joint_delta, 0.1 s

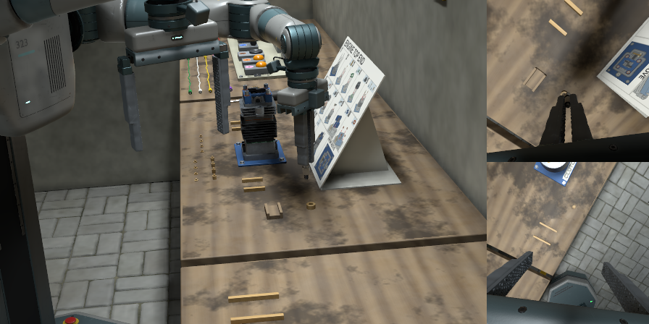R joints 116 36 -107 53 -72 102 -124, 732 -406 348, 0 1 -100, -64 -77 0, 128. L joints 88 22 -87 74 -93 91 39, 722 122 111, 1 0 -100, 22 98 1, 9. Torso joints 659. Base. Camera 1329 -1380 734, -42 83 -36, 90 43 -6

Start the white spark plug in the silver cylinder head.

R500500500501500499500500 L536585515625540540843491 B500500500
